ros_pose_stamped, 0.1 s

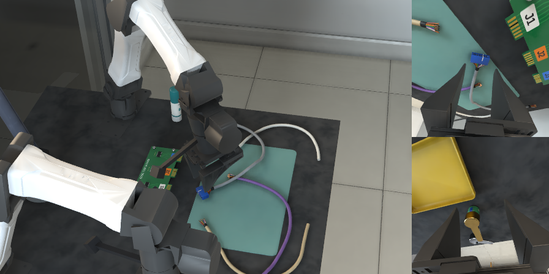R 394 -296 121, 3 -5 -100, 1 100 -5, 75. L 350 91 44, 12 14 -98, -76 65 0, 47. Camera 762 -874 1116, -28 69 -67, 94 35 -4
right_pose: {position: {x: 0.3940, y: -0.2959, z: 0.1208}, orientation: {x: 0.003, y: 1.000, z: -0.027, w: 0.014}}
right_gripper: {position: 0.0750}
left_pose: {position: {x: 0.3500, y: 0.0906, z: 0.0436}, orientation: {x: -0.418, y: 0.904, z: 0.038, w: 0.081}}
left_gripper: {position: 0.0465}

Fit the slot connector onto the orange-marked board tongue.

left_pose: {position: {x: 0.3495, y: 0.0909, z: 0.0372}, orientation: {x: -0.416, y: 0.905, z: 0.040, w: 0.080}}
left_gripper: {position: 0.0462}
